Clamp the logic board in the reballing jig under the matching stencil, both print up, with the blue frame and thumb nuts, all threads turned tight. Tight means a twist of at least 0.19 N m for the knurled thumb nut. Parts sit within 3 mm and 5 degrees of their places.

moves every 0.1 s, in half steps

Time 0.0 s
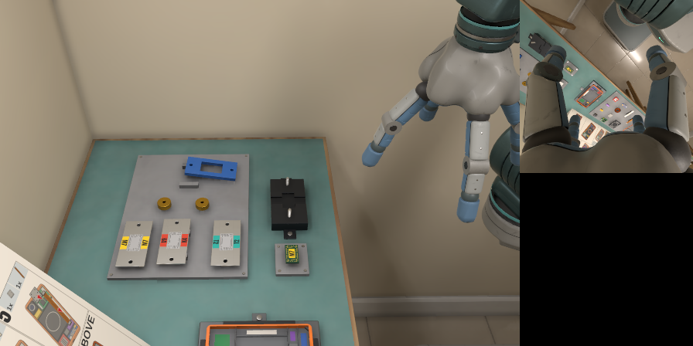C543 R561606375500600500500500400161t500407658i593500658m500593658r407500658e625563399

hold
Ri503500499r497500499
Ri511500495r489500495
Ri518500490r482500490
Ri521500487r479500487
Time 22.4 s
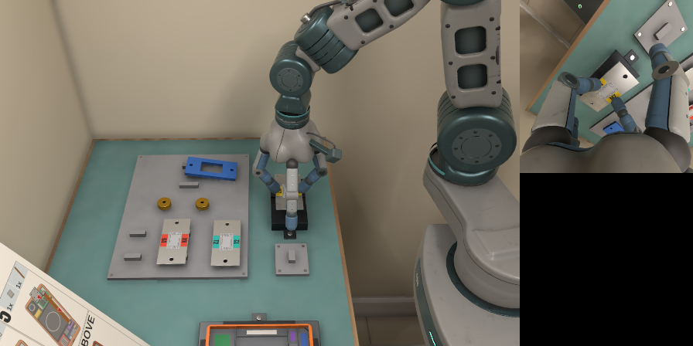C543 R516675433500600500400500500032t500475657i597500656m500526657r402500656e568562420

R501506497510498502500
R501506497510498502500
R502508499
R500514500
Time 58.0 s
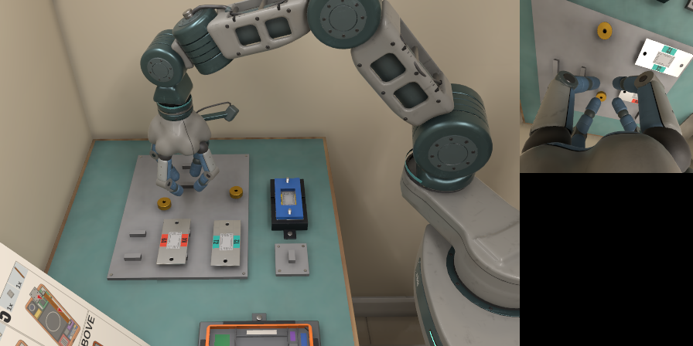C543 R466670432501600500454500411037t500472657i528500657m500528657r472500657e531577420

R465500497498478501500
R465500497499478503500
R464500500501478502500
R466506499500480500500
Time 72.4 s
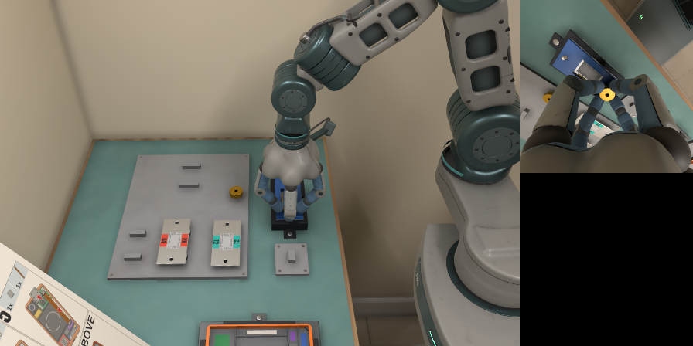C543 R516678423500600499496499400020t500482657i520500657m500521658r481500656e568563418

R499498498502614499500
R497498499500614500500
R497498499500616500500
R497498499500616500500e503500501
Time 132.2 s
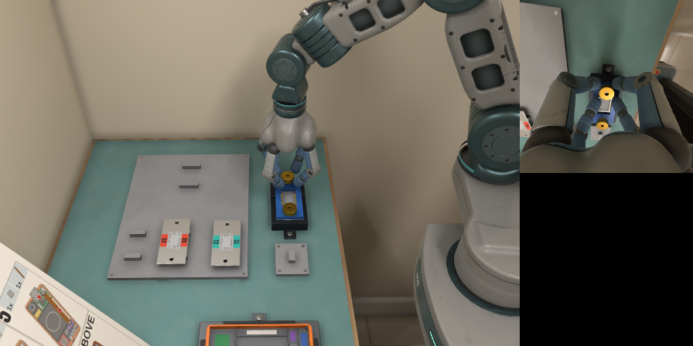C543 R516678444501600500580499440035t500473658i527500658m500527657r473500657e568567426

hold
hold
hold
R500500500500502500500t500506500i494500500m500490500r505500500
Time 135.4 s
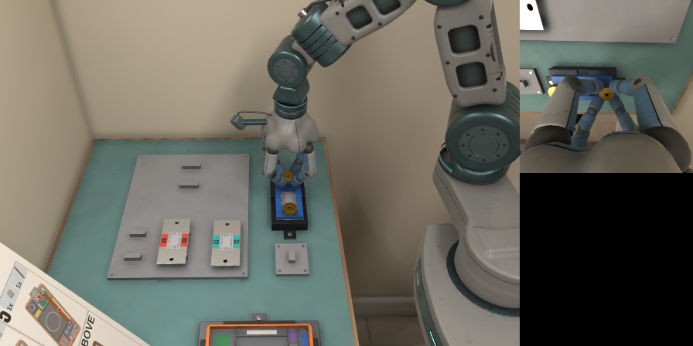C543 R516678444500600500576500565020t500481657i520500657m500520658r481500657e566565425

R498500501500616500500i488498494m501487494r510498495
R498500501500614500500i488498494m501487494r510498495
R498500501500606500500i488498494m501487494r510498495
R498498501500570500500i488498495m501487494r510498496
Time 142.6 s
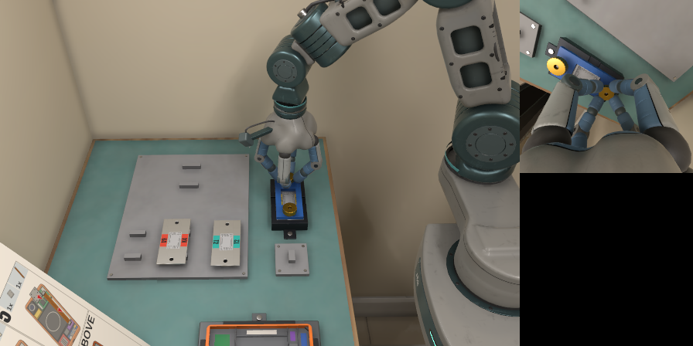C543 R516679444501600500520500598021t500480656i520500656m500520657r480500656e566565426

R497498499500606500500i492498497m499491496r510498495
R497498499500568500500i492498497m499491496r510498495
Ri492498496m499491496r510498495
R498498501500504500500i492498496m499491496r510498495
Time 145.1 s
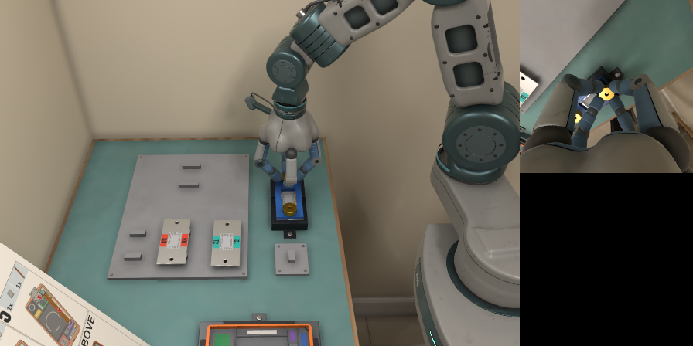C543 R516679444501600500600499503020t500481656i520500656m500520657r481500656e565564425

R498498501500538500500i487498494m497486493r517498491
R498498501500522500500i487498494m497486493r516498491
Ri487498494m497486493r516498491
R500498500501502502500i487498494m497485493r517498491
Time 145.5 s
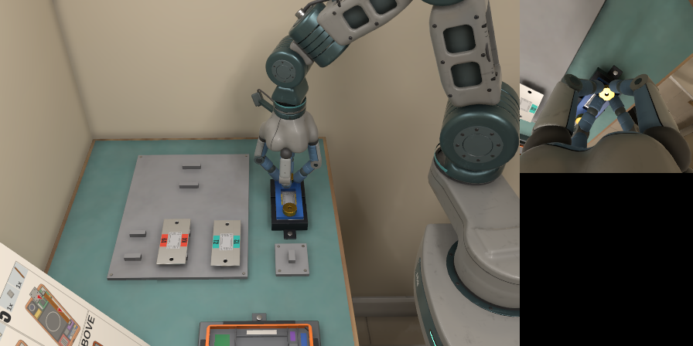C543 R516679444501600500599499486020t500481656i520500657m500520657r481500656e564564425

Ri487498493m497485492r517498491
Ri487498493m497485492r516498491
Rt500507497i490498495m498489495r513498494
Rt500502499i497499499m499496499r504499498
R500498500500500500500t500499500i501500500m500501500r499500500
Rt500497500i503500500m500503500r497500500
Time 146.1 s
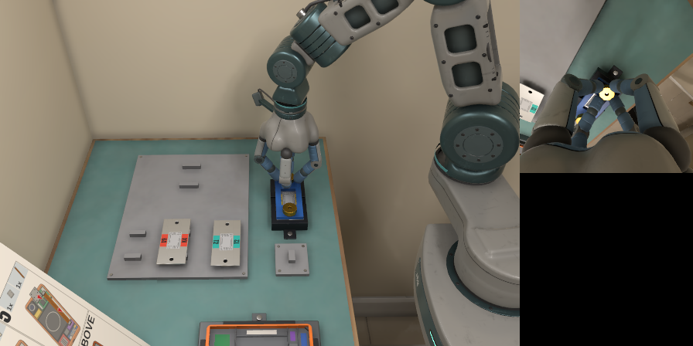C543 R516678444500600500599500486022t500480656i521500657m500521657r480500656e565564425

R500498500500492500500t500497500i503500500m500503500r497500500
R500498500500460500500
R500500500500424500500i502500500m500503500
R500500500500404500500t500498501i502500501r497500501
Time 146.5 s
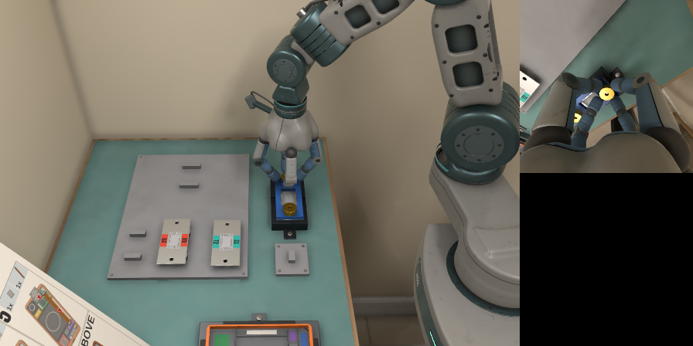C543 R516678444500600500599500514028t500477656i524500657m500524657r477500656e565564425

R500500500500398500500t500497501i502500500m500502500r497500501e507508505
R500500500500398500500i502500500r497500501
R503500501500398500500t500498501m500501500
R500498500499398498500m500501500
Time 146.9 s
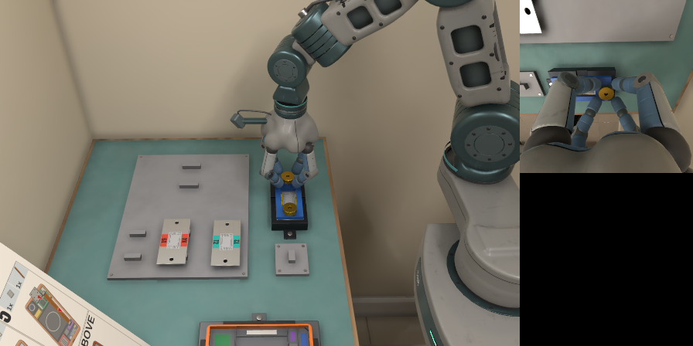C543 R516678444500600500565500576033t500474657i526500657m500526657r474500657e566565425

R500498500499398498500t500499500r499500500
R500500500500398500500
R500500500498398501500
R500500500498398501500
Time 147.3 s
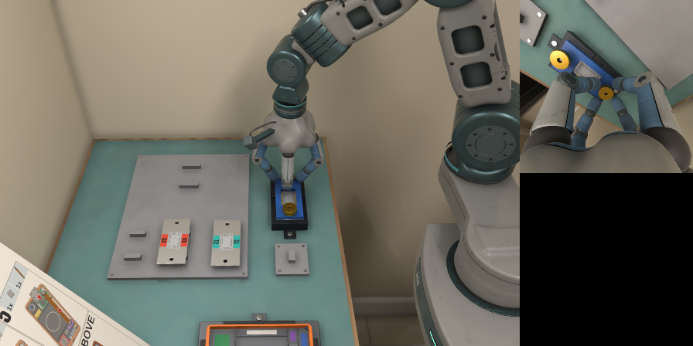C543 R516678444500600500497500600034t500473657i526500657m500527657r474500657e566565426

R500500500500404500500
R500500500500438500500e507506501
hold
hold
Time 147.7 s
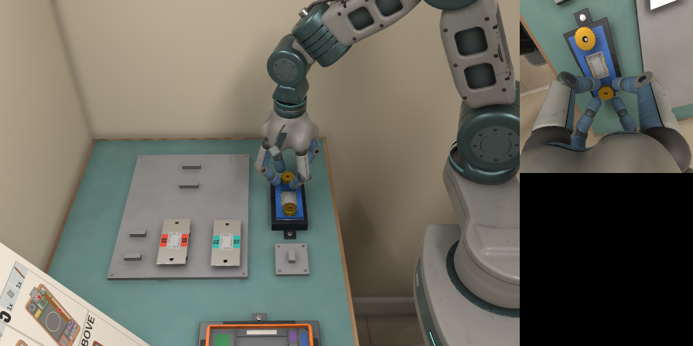C543 R516678444500600500453500588034t500473657i526500657m500527657r474500657e567566426

hold
hold
Rt500510500i491500500m500495500r509500500
hold
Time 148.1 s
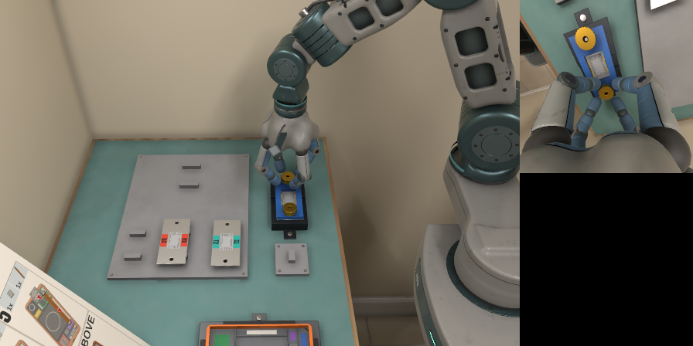C543 R516678444500600500453500588031t500476657i525500657m500526657r475500657e567566426

Rt500504500i496500500m500495500r504500500
R500500500500506500500t500499500i501500500m500495500r499500500
R498500501500534500500m500495500
R500500500500562500500t500505498i495500498m500497498r506500498
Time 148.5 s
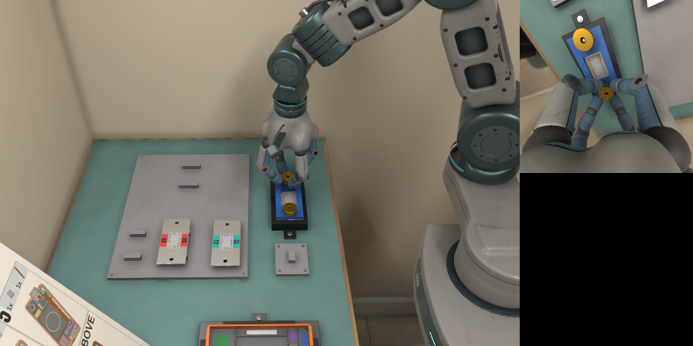C543 R516678444500600500462501592024t500478658i522500658m500521658r478500658e567566426

R500502500500578500500t500509497i489500496m500493496r511500496
R499502498502578499500t500512495i486500494m500489494r515500494
R500500500502552499500t500510496r513500494
hold
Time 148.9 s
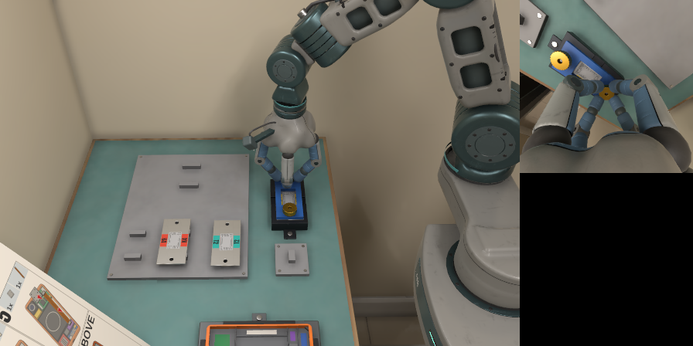C543 R516678444501600500510500600020t500481657i519500657m500520657r480500657e566565425

Rt500508497
hold
hold
R498500501500524500500t500511495i484500492m500484492r517500492
R498500501500542500500t500512494i483500491m500483491r518500491
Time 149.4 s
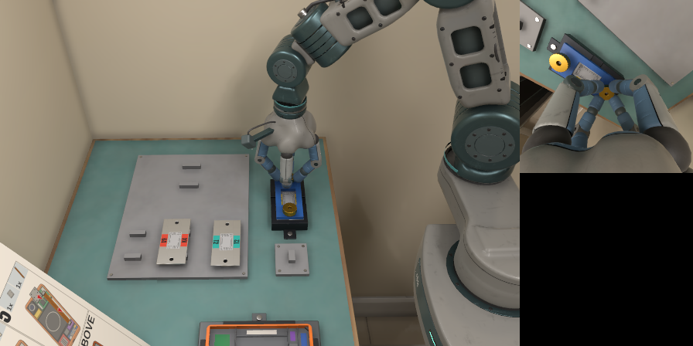C543 R516678444501600500516500599020t500481657i519500657m500520657r480500657e566565425

R500500500500534500500
hold
hold
hold
Rt500506497i491500496m500491496r509500496
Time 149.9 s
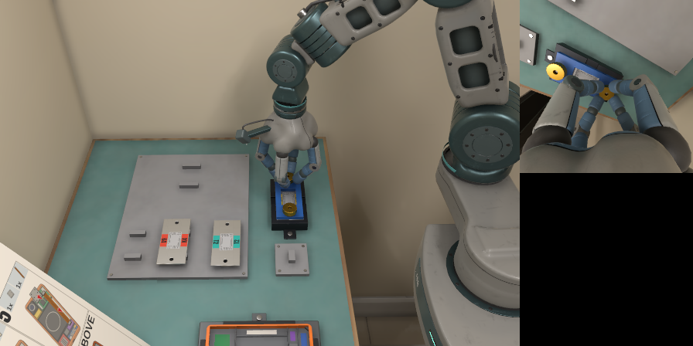C543 R516678444501600500530500595020t500482657i519500657m500520657r481500657e566565425

Rt500499500i501500500m500499500r499500500
Rt500498500i502500500m500502500r498500500
Rt500496500i504500500m500504500r496500500
R500500500t500489500i510500500m500511500r490500500
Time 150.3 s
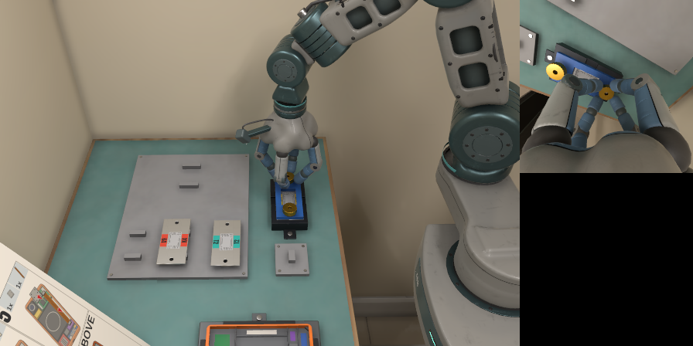C543 R516678444501600500530500595027t500478657i523500657m500523657r477500657e566565425

Rt500477500i523500500m500523500r478500500
Rt500477500i523500500m500522500r477500500
Ri516500500r484500500
Rt500494500
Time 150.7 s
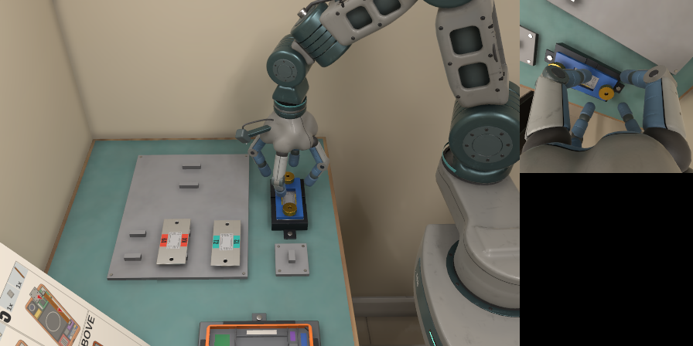C543 R516678444501600500531500595073t500453658i545500657m500545657r455500658e566565425

hold
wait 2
R500490500
R500476500
R500454500
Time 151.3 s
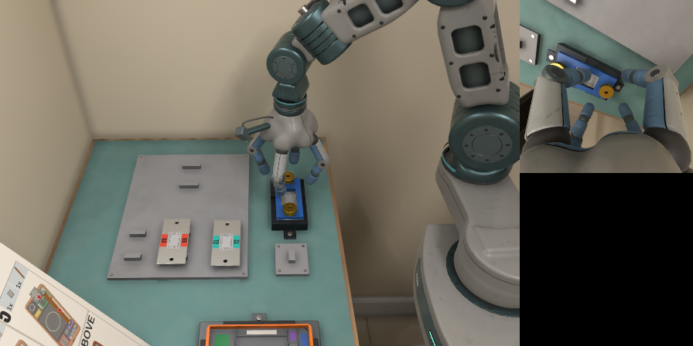C543 R516676444500600500531500595075t500453658i547500657m500547657r453500658e567565425

R500432500
R500416500
R498412501
R500420500
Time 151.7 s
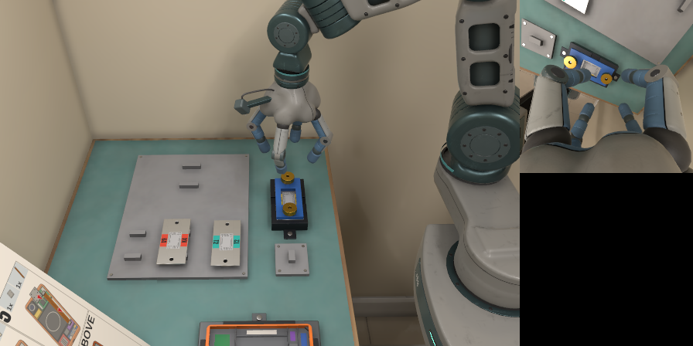C543 R516660444500600500531500595075t500453658i547500657m500547657r453500658e575561422

R500436500
R500460500
R498482501
R498496501500500500500
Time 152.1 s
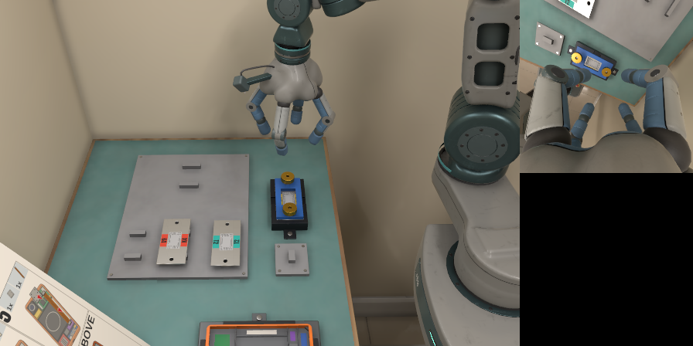C543 R516651444500600500531500595075t500453658i547500657m500547657r453500658e579560420

hold
hold
R500522500t500506500i494500500m500494500r506500500e495504509
R500546500t500513500i488500500m500488500r512500500e488508512
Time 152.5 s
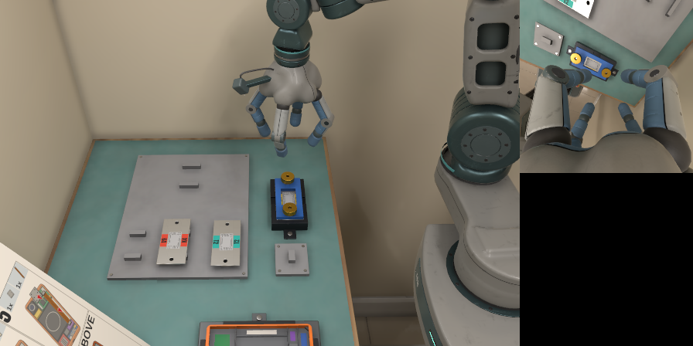C543 R516654444500600500531500595069t500456658i544500657m500544657r456500658e578560421

R502566499t500513500i488500500m500488500r513500500
R501574497t500513500i488500500m500488500r513500500
R501576497t500506500i490500500m500489500r506500500
R500570500t500506500i495500500m500495500r506500500
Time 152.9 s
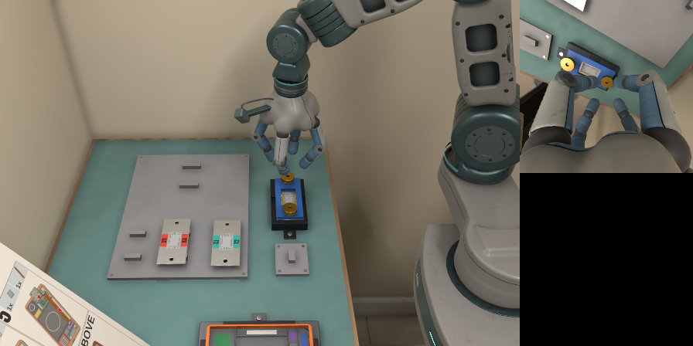C543 R516669444501600500531500595041t500470658i530500657m500530657r469500658e573563423

R500556500t500501500r501500500
R502540499t500507498i493500498m500494498r509500497
R502530499t500501500i499500500m500499500r502500500
R500524500t500505498i493500497m500493497r508500497
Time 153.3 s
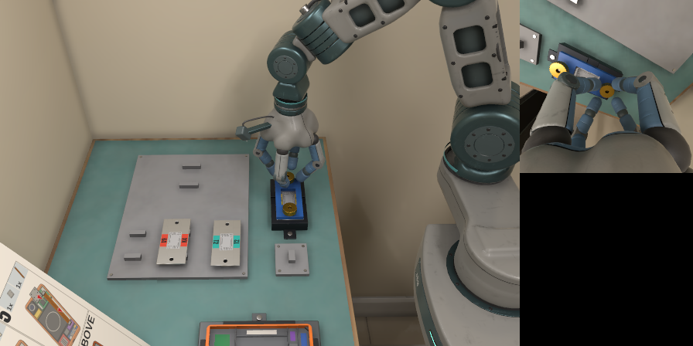C543 R516677444500600500531500595033t500475657i526500657m500526657r474500657e567565425

R500514500t500498501i501500501m500501501r499500501
Rm500501501r498500501
hold
Rt500499500
hold
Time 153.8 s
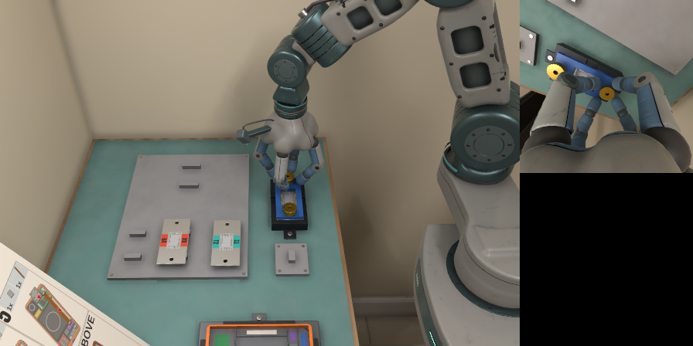C543 R516678444500600500531500595035t500473658i527500657m500527657r473500657e567565425

Rt500513500i488500500m500489500r512500500
Rt500512500
Rt500512500i488500500m500488500r513500500
Rt500502497i496500497m500496497r503500497
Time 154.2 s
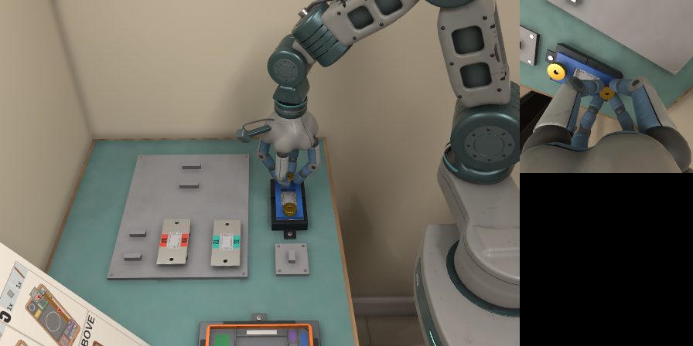C543 R516678444500600500531500595021t500481660i520500660m500521660r480500660e567565425

Rt500506495i489500493m500489493r509500493
Rt500510492i482500488m500482489r516500489
R500500500t500509495i485500491m500485492r514500492
Rm500486493
Rm500486492
Rt500506497i489500494m500489494r510500495
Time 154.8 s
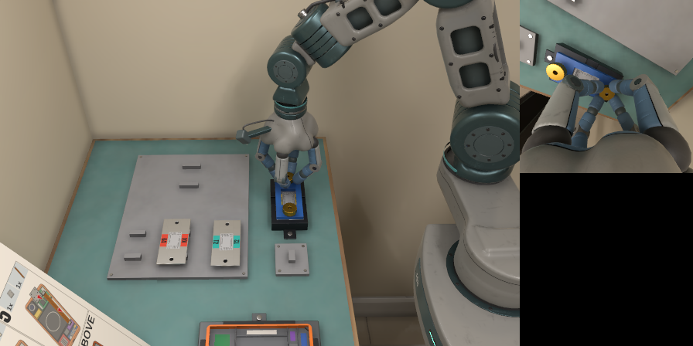C543 R516678444500600500531500595020t500481657i520500657m500520657r481500657e566565425

R500498500500522500500
R499498503500560500500
R499498503500568500500t500507497i488500494m500488494r511500495
R498498501500540500500t500509496i486500493m500486493r513500493
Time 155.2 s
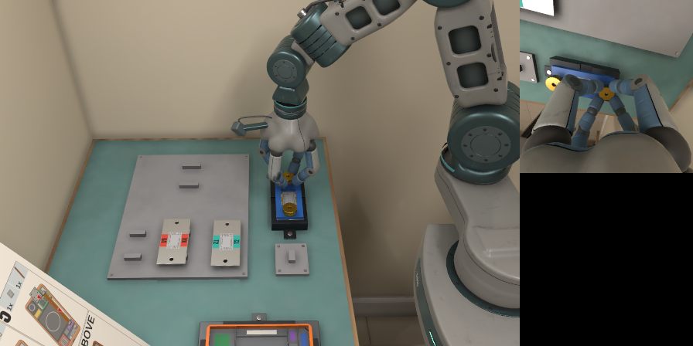C543 R516678444500600500558500582021t500480657i520500657m500520657r480500657e566565425

Rt500510495i484500492m500485492r515500492
Rt500511495m500484492r516500492
hold
Rt500508496i488500494m500488494r512500494
Rt500503499i496500498m500496498r504500498
Rt500499500i501500500m500501500r499500500
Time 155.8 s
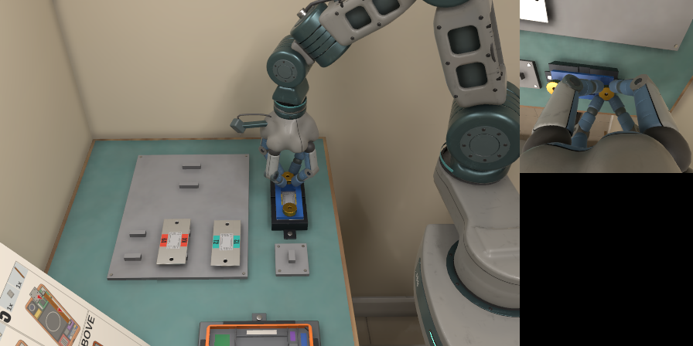C543 R516678444500600500561500579021t500480657i520500657m500521657r480500657e566565425

Rt500497500i503500500m500503500r497500500
Rt500495500i505500500m500505500r496500500
R500500500500502500500t500482500i517500500m500518500r483500500
Rt500475500i524500500m500523500r475500499
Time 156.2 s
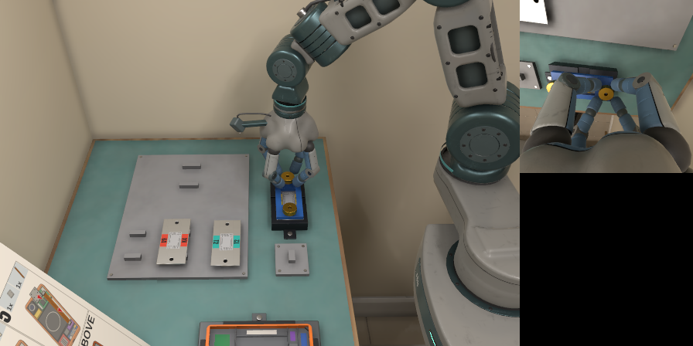C543 R516678444500600500562500578037t500472657i527500657m500528657r473500657e566565425

Rt500481500i520500500m500519500r480500500
R502500499i512500500
hold
hold
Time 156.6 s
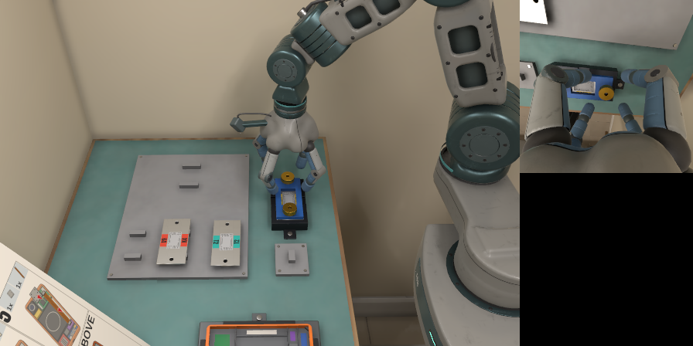C543 R516678444500600500562500578074t500453657i547500657m500547657r453500657e566565425

hold
R500496500
R500484500
R500466500
R500442500
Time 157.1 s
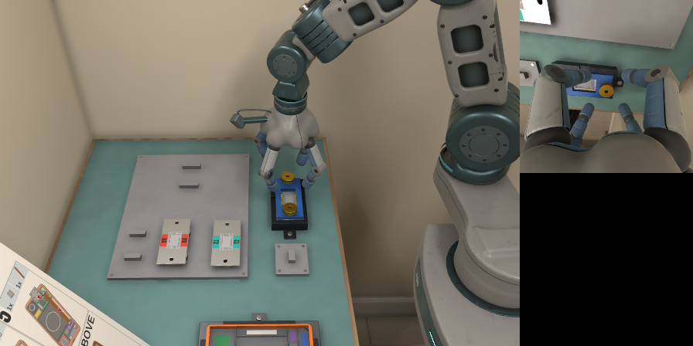C543 R516676444500600500562500578075t500453657i547500657m500547657r453500657e568564424

R500422500
R498414501
R500416500
R500428500e530494494
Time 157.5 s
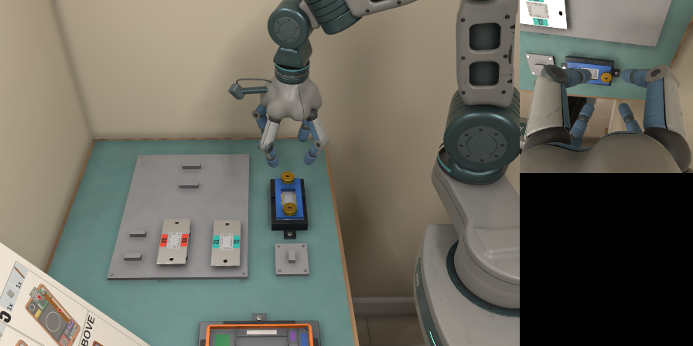C543 R516658444500600500562500578075t500453657i547500657m500547657r453500657e576561421

R500446500
R500470500
hold
hold
